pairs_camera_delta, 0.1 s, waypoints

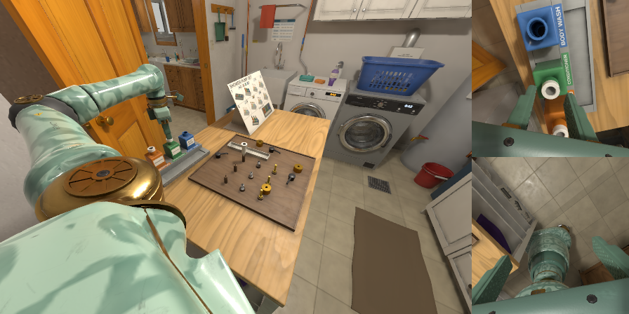R 354 163 162, 0 78 63, 57 52 -64, 110. L -285 -97 656, -1 77 63, 51 55 -66, 39. Base. Head 55 39. Camera 489, 0 -78 -63

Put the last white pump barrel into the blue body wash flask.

R: position x=+1 y=+1 z=-1 | L: position x=+59 y=-37 z=-33 rotation rx=+0.3 ry=+0.1 rz=-0.3 | base forward=+0 left=-1 turn_left=+0.0 | head pan=-0.4 tilt=+0.0
